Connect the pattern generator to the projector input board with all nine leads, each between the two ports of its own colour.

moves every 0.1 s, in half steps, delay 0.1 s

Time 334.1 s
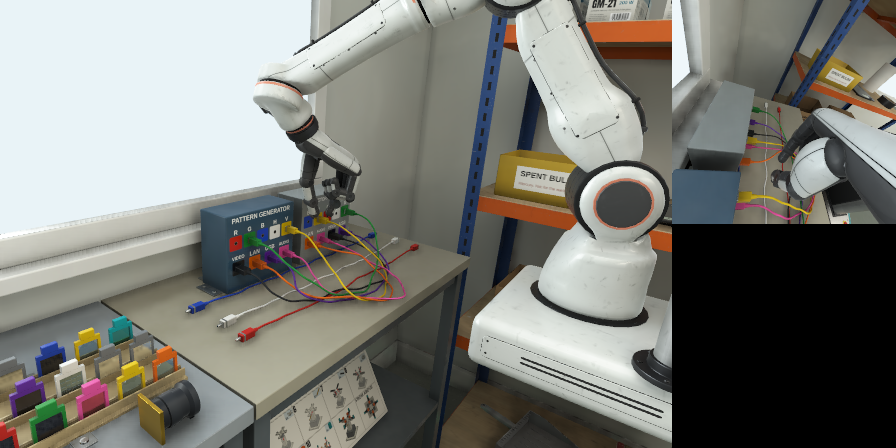C517 R498566489494599513590500544005t522548677i522585678m509562604r486558593l469556583e562457428

R566506548499536499500
R565508546500536497500
R562510546501536499500
R561510545500534500500
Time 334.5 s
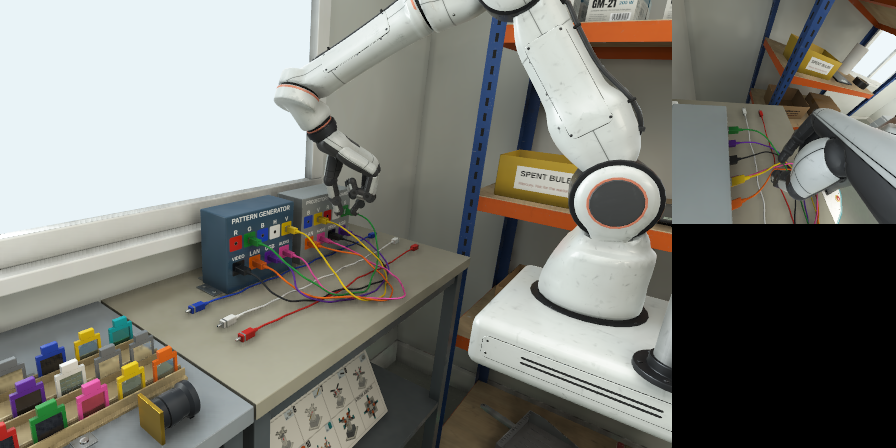C517 R512567499497599514598500518005t522548677i522585678m509562605r486557594l470555584e563457435

R562512546500534500500
R562512546500536497500
R562512546500536497500
R562510546500534500500
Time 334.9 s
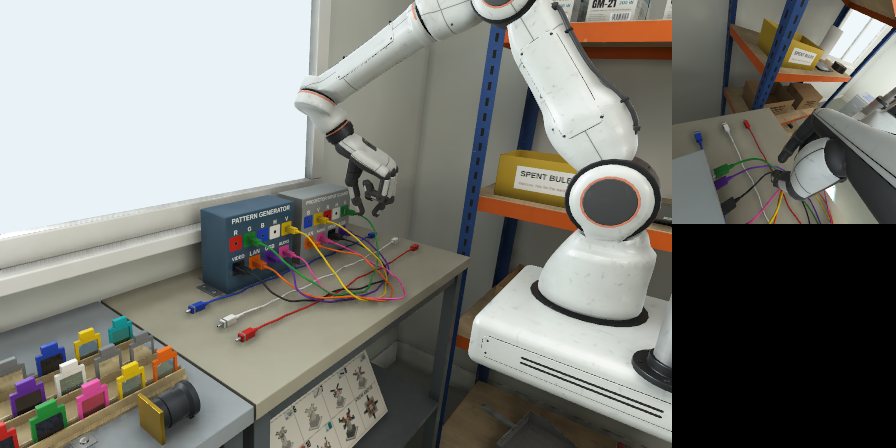C517 R526570509502599514600500491005t522548677i522585678m509562605r486557594l470555584e565460443

R564512545500534500500
R564516545501534499500
R563524547501534499500
R563538547500534500500
